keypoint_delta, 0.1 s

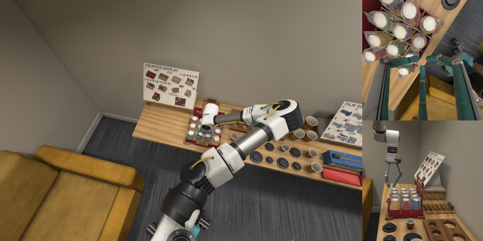R 155 1057 493, -1 100 -2, -24 -2 -97, 22, tips 0 -17 199, 15 9 199, -15 9 200. Base. Head -59 60. Camera 1216, 0 86 50, 100 0 0

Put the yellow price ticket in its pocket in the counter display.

R504459519496502486494494478t500500500i500501500m501501500 B500500500
